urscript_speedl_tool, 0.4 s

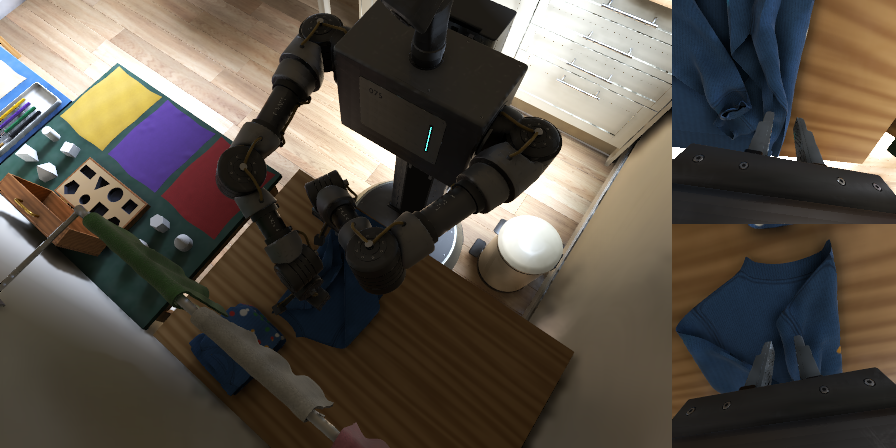R -153 1117 230, 0 100 1, -79 0 61, 28. L -96 1107 433, -8 99 6, -79 -10 61, 28. Base. Camera 1949, -7 93 37, 100 8 0

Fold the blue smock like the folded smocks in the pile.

speedl(in_tool([0.002, -0.016, 0.065, 0.00, 0.00, 0.00]), a=5) # right
rq_move(189) # right
speedl(in_tool([0.004, -0.001, 0.047, 0.06, 0.01, 0.00]), a=5) # left
rq_move(189) # left
set_base([0.000, 0.000, 0.000])
